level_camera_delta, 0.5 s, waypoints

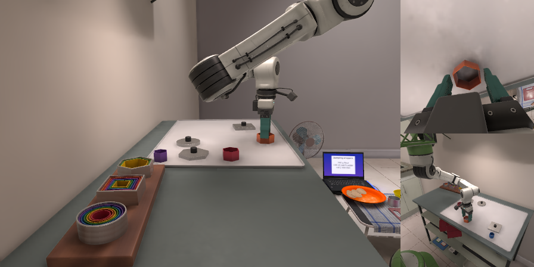R 227 250 980, 0 100 0, 30 0 95, 67. Base. Camera 289, -1 25 97, 100 3 0

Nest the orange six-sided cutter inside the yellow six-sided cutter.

R500500500500501500482 B500500500
